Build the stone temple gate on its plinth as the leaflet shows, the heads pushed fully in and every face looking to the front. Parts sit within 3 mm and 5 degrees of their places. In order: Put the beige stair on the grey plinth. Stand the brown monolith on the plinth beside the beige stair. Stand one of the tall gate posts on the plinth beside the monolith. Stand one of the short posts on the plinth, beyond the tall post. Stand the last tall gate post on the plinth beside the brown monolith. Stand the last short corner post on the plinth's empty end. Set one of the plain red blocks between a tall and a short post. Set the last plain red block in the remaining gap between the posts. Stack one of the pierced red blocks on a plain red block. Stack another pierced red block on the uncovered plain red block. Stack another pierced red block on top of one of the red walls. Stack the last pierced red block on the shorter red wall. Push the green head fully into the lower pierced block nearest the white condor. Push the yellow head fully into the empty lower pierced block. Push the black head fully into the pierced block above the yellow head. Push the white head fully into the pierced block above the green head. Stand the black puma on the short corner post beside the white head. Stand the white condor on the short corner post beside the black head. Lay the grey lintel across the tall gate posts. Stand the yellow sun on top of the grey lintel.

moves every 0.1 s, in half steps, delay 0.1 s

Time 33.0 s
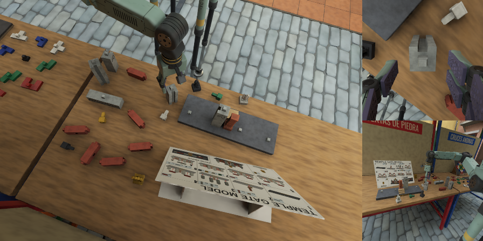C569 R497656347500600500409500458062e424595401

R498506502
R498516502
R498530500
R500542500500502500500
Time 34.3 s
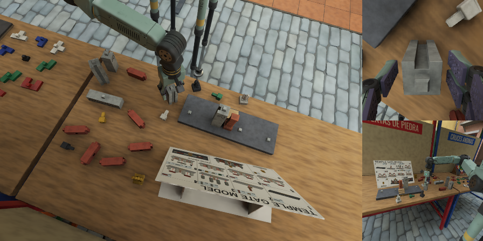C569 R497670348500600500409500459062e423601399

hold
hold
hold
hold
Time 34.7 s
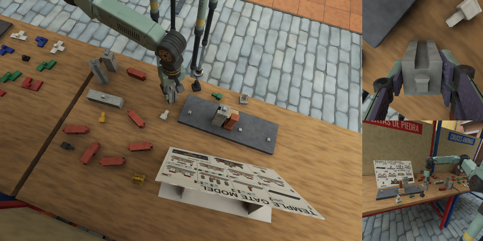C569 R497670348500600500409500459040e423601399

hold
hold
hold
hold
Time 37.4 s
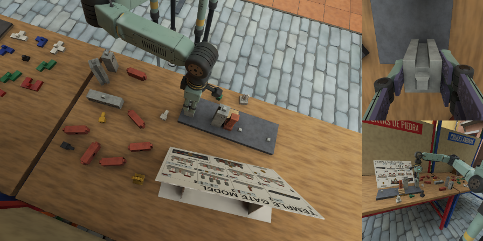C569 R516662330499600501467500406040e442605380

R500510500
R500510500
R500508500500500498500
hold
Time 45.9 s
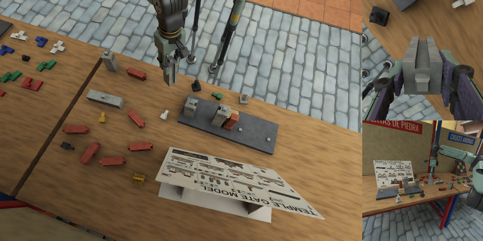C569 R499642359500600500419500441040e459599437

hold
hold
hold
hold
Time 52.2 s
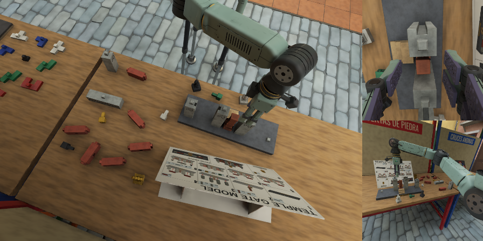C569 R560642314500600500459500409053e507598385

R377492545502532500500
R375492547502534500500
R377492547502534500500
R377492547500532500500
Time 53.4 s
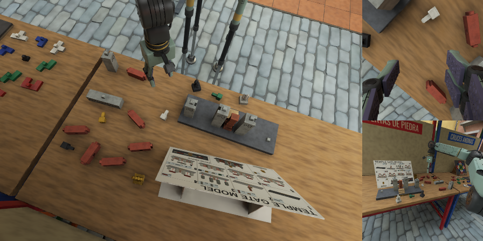C569 R484637344500600500410500457059e466594430

R397530573500532502500
R401536577500534502500
R404540580502534500503
R402540582502534500500
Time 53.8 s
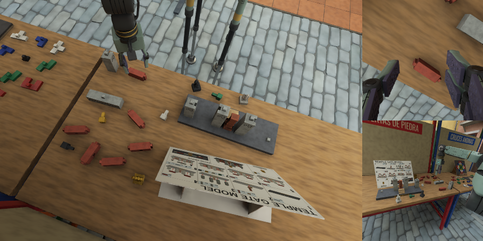C569 R460643361500600499401500483059e458598452

R402540582500532500500
R402540582500532500500
R409536577500530500500
R416534570502528500500e496524552
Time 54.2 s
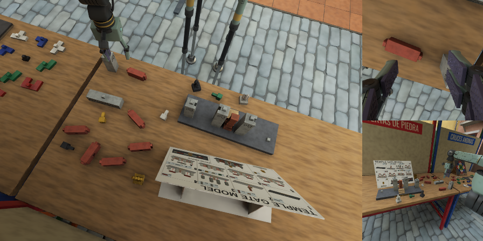C569 R442650376500600500400500504062e457601464

R437526555502522500500
R456518538500516500500
R479508517500508502500
hold
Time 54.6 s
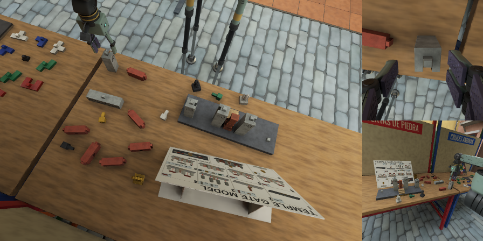C569 R428656388501600499402501521062e456605473

hold
hold
hold
hold
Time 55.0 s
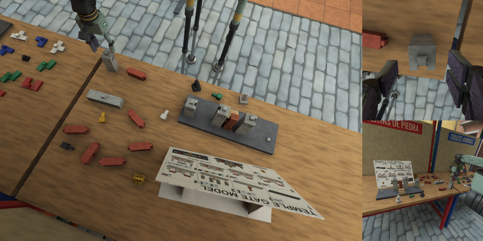C569 R427656388500600500402500521062e456605473

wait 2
R502508498
R502516498500498498500
R500530498500496498500
R500542500
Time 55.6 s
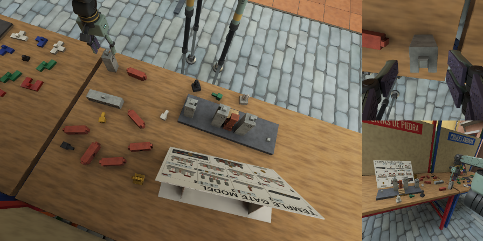C569 R428659388500600500402500520062e456607473

R500548500
R500548500
R500538500
R500526500
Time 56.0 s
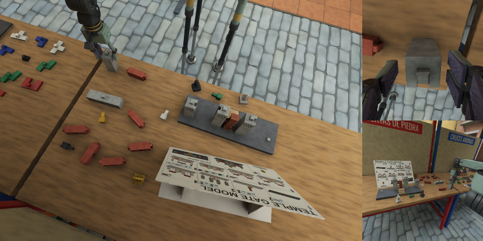C569 R428669388501600500402501520062e455611474

R500512500
R500504500
hold
R500500500500500500470
hold
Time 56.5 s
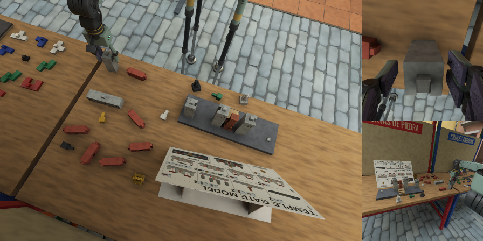C569 R428671388501600500402501520062e455612474

hold
hold
hold
hold
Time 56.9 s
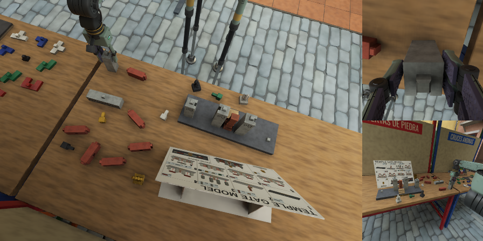C569 R428671388501600500402501520043e455612474

hold
hold
hold
hold
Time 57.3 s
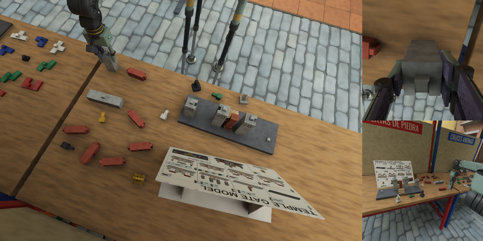C569 R428670388501600500402500520040e455612474

hold
R500500500500500500490
hold
hold
hold
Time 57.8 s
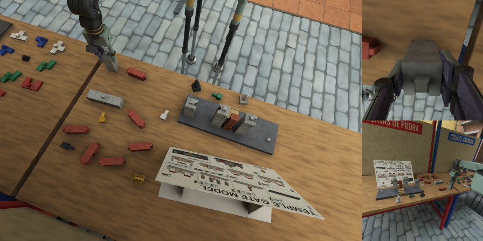C569 R428670388500600500402500520040e455612474

hold
R500486500
R502470500
R506446499500498500500
R515430496500496500500
R539430486500492500500
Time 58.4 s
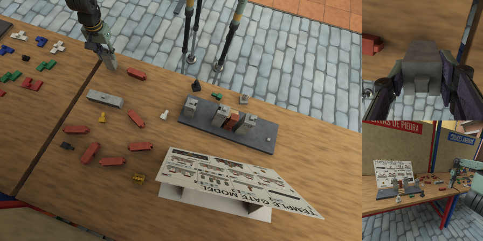C569 R428665388501600500402501519039e455609474

R568444478500486500500
R598462467500478500500
R615474462500474500500
R624480461500474500500
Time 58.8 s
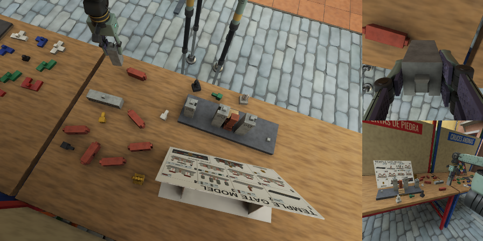C569 R441654383500600500400500509039e456603472

R628480460500472498500
R626480459500472498500
R624480459500474498500
R628480460500474500500
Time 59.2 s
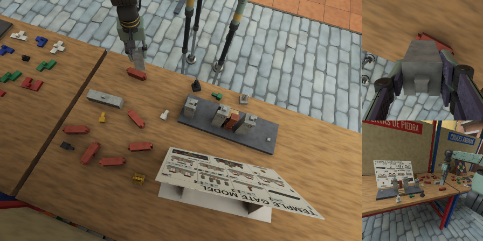C569 R467650375500600500401500490039e457599464

R628480460500472500500
R624480459500472498500
R626480459500474498500
R628482460500474498500
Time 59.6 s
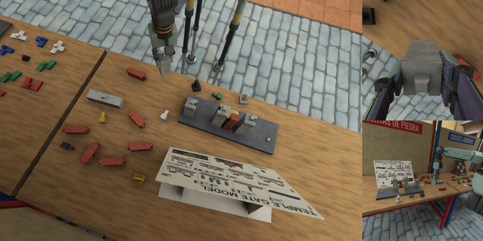C569 R496646365500600501405500468039e461594445

R626482457498472500500
R624486457498472500500
R625490455500474498500
R625496453500474498500
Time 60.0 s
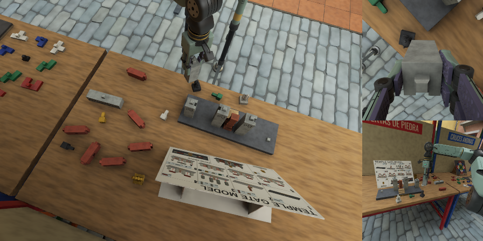C569 R522643357500600501413500450040e470590425

R621502450498474500500
R624504449498472500500
R623502451498472498500
R626502449498472498500
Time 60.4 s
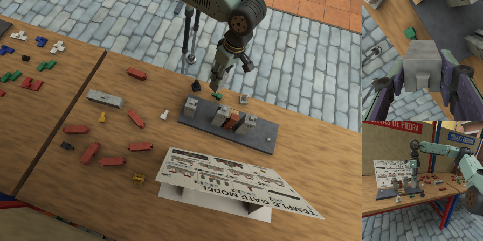C569 R548643346500600501424501435040e485590404

R619504450498474500500
R618506444500474500500
R609510436498474500500
R594516420498472498500
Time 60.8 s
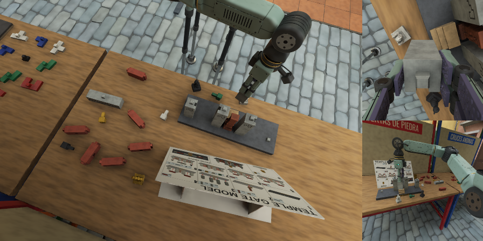C569 R570644337500600502436501423039e500592392

R578522405498472498500
R564530393498474498500
R556534389498474500500
R547538398496478499500
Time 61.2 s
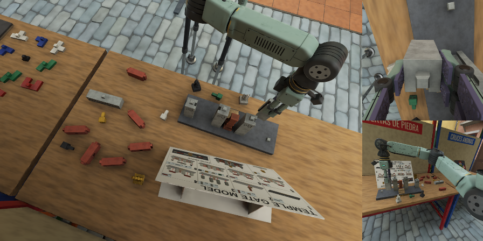C569 R588649319500600502453502412039e523599379

R535542419496482499500
R519538446496488499500
R507530471498494502500
R500514488
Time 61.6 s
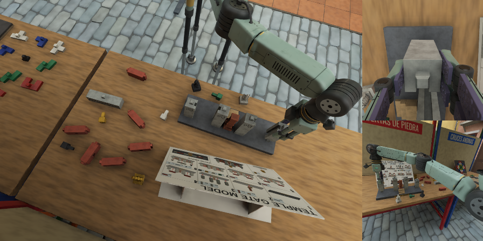C569 R596658302501600502465502406039e545607375

hold
hold
hold
hold
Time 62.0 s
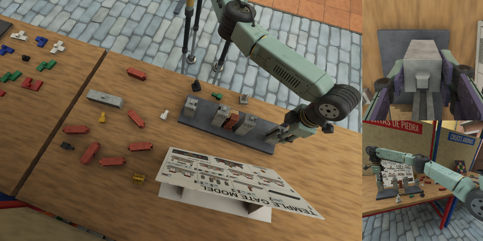C569 R596660300500600501466501406039e547609374

hold
R498498502498500500500
R496500501
R496504501
R500508502
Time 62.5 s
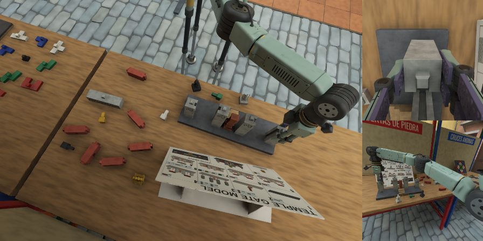C569 R596660300500600500466500406039e545608374

R500510500
R500510500
R500508500
R500506502
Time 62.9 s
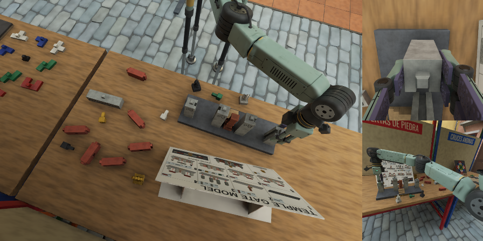C569 R596663300500600500466500406039e544610374

R500502500
R500500500
hold
hold
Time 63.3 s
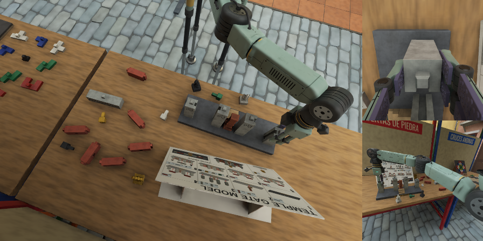C569 R596664300500600500466500406039e544610374

R500500500498500500513
hold
hold
hold
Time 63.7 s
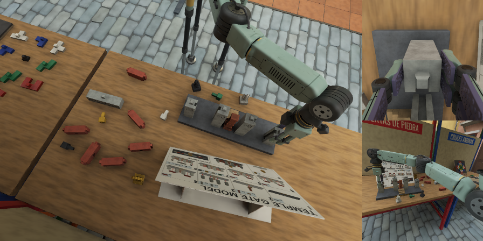C569 R596664300500600499466499406051e543610374

hold
hold
R500498502
R500486500
R498470502
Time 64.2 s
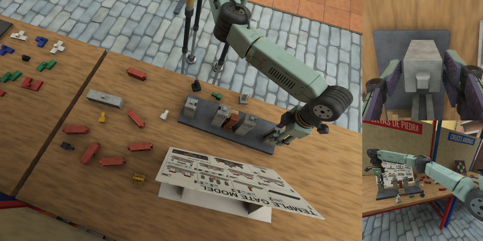C569 R596663301500600499466499406053e543610374

R489446506500508498500
R473428514500520498500
R452414525502536500500
R434410536502550500500
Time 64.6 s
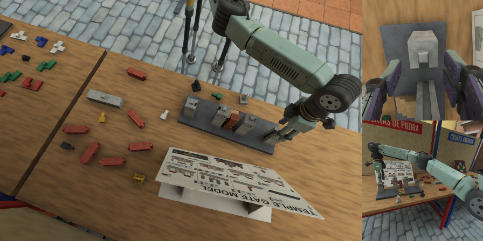C569 R592651302501600499457500410053e541605375

R420410544502562500500
R414416547502564500500
R407432552502566500500
R400452555502568500500
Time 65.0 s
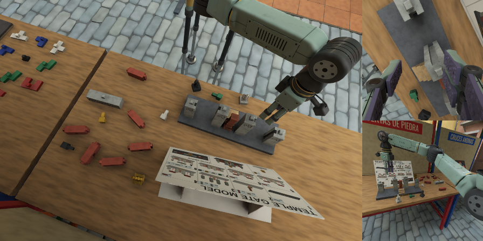C569 R573632313500600499420500440053e520591384

R392478558502568500500
R387498561502566500500e389490559
R385510563502566498500e389508561
R382514564502566498500e395504572
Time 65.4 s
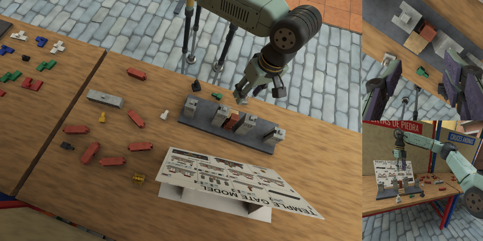C569 R551630325500600499401500484053e497587396

R382514564502566498500e403506578
R380512566504568501500e409518579
R380514564504568501500e418518582
R380516564502568500500
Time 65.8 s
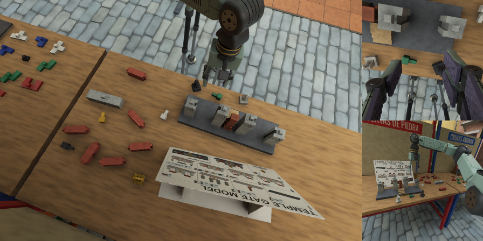C569 R526633339500600499405500531053e478590413

R385514563502566500500
R382518564502566500500
R389530559502566500500
R394544558502566500500
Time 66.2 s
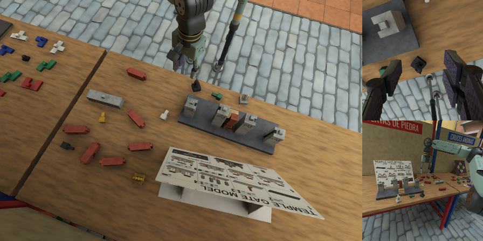C569 R503637352500600499430501571053e467589434

R398560555502566500500e461530581
R402572553500566500500e458556570
R405582552500566500500e462560571
R409580550502564500497e477536569
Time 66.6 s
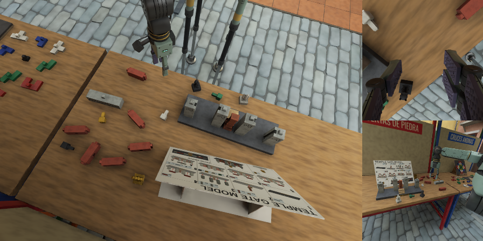C569 R483651363500600499470501595053e458598450

R407580552502566500500e483530568
R407580550500566500500
R414576547500562502500
R420570544500556502500
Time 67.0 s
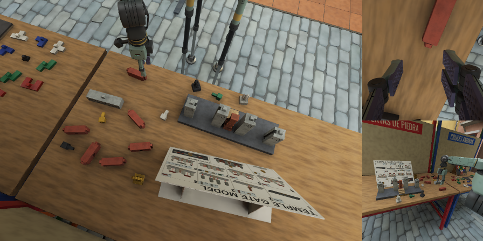C569 R464667373501600500517500599050e456604463

R438552535500544502500
R458534524500530500500
R480516511500514500500
hold
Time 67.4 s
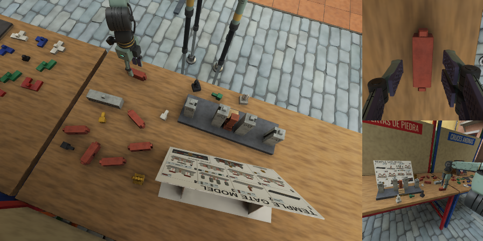C569 R455675379501600500539500592050e455607469

hold
hold
R500506500
R498516500
R498526498
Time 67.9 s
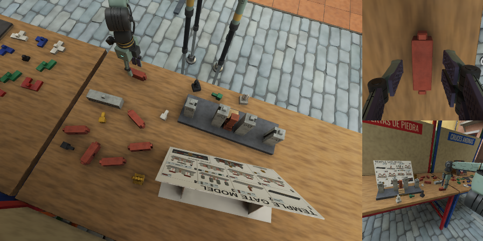C569 R454676379500600500539500592050e455608469

R498532498
R500530500
R500522500
R500510500
